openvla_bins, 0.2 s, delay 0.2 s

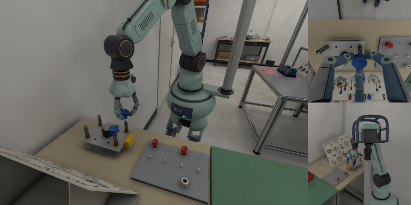R -118 45 593, -2 88 47, 66 36 -65, 26, tips 0 -22 145, 19 9 146, -18 10 146. Base. Camera 469, 2 -88 -48

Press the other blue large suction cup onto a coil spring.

128 131 129 128 128 128 20 128 128 128 128 128 128 128 128 128 128 128 128
